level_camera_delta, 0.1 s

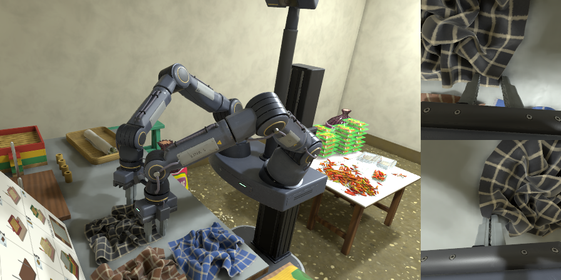R -215 573 802, -2 100 -5, -42 -5 -91, 2. L -115 597 683, -2 100 -2, 76 3 65, 36. Base. Camera 1390, 3 39 92, 100 -7 0

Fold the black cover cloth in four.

R500500500500500500501 L501500500500500500492 B500500500
